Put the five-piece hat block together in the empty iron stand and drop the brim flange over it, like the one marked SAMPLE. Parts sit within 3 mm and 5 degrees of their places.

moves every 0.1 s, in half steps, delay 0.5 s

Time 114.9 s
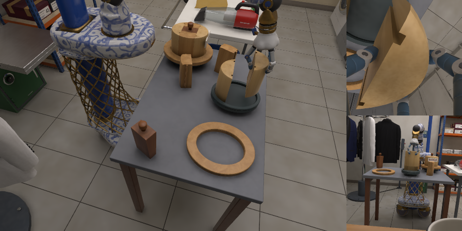C550 R591638433520597486593477471059t500453647i529514645m470515645e506569479

R501506498503500503500
R506512492504500507500
R505518495502498508500e504626456
R498522500
R496522501500500502500e503512503
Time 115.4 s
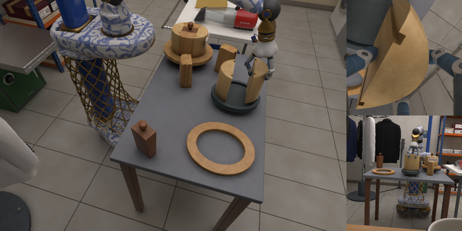C550 R593644432521597486593476471059t500453647i529514645m470515645e508574478

R499518502e501484512
R500510498
R498506500
R498500500
hold
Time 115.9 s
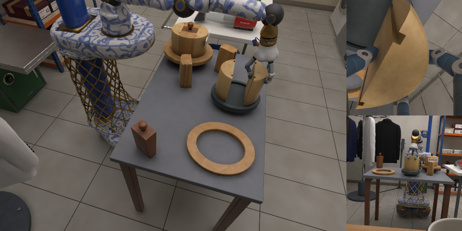C550 R594649432516598488594481472059t500453647i529514645m470515645e509593471

hold
R500502500t500515497i495493498m506493498
R500500500t500501500i499499500m501499500e499510496
Rt500499500i501500500m499500500e501510496
R500498500t500499500i502500500m499500500
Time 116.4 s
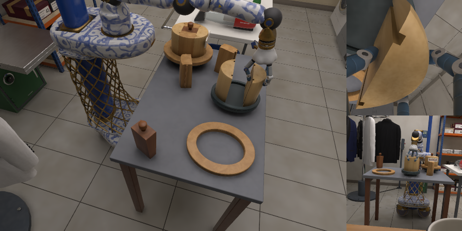C550 R593651431516598488594481471059t500453646i529514645m470515645e509592473

Rt500499500i502500500m498500500
R498494500t500498500i503501500m498501500
R498486500t500492500i511507500m489507500e499480504
R496474501t500488500i517511501m482512500e501456512
R489452505t500488500i517511501m483511501e497416521
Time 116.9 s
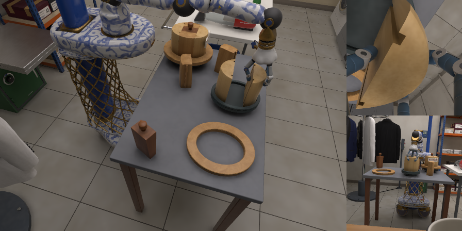C550 R593651431516598488594481471063t500451647i530516645m469516646e509593472

R478430510500504500500t500495500m490507501e489390531
R460420520504518499500t500500499i505504500m496503500e479372542
R441426527508536498500t500503500e469370549
R430454534512558499500t500503500e465392552
R424486535516574498500e467416551
